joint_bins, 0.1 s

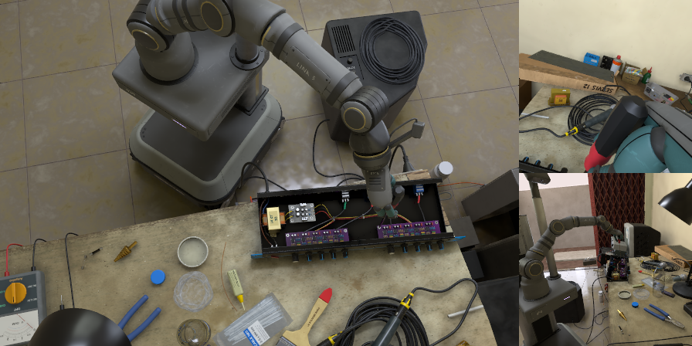R joints -100 41 -25 56 -7 47 75, 141 636 913, -19 41 -89, 91 41 0, 11, tips 7 23 105, 19 56 106, 6 37 62. Torso joints 368. Camera 464 552 1806, -25 -17 -95, -56 83 0

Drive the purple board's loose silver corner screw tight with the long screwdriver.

128 128 128 128 128 128 128 5 129 130 128 128 126 128 128 128 128 128
